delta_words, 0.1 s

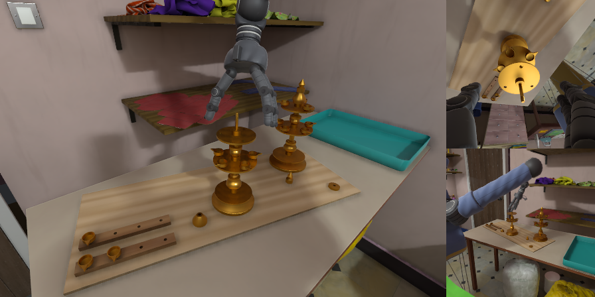R 41 198 525, -11 90 -42, 83 -15 -54, 152, tips 0 -90 177, 15 87 179, -15 87 179. Camera 478, 1 49 87, 100 -2 0

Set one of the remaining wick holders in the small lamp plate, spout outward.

R right 0t500498500i500503499m500503499
